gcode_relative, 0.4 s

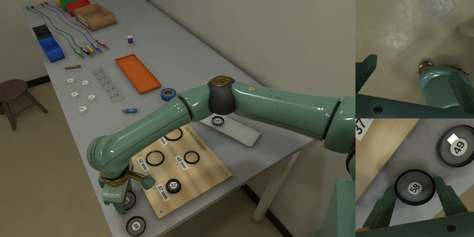R 586 -92 17, 1 0 -100, -30 95 0, 59. L 483 377 71, 0 0 -100, 0 -100 0, 110. Camera 319 141 658, 28 -64 -72, -92 -39 -2

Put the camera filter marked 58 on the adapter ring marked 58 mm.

T1 G91 G1 X0.0 Y0.3 Z8.7 A0.0 B0.0 C0.0 S54.6
